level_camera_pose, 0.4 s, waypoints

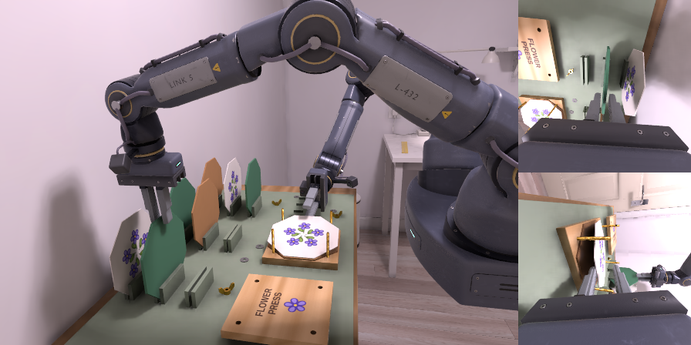R 107 357 855, -38 27 -89, -6 -96 -26, 30. L -197 261 635, 4 99 14, -97 0 24, 15. Base. Camera 1252, -1 28 96, 100 5 0
R527589464462527411494404474030 L451565409504599514403500524015 B500500500

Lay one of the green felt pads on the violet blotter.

R527589464463530412492405470030 L451564409504599514403500524000
